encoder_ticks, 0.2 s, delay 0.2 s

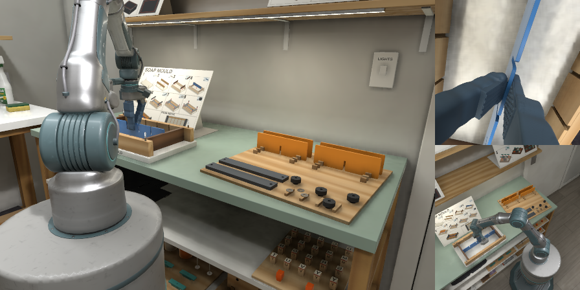R joints -25 26 103 1 52 -50, 512 228 69, 0 1 -100, -97 26 1, 3. Torso joints 104. Base. Camera -437 -474 359, 89 34 -30, 35 -94 1
1762,2338,3216,2054,2637,1475,3,104,0,0,2048

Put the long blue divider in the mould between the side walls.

1762,2339,3216,2053,2637,1476,15,104,0,0,2048
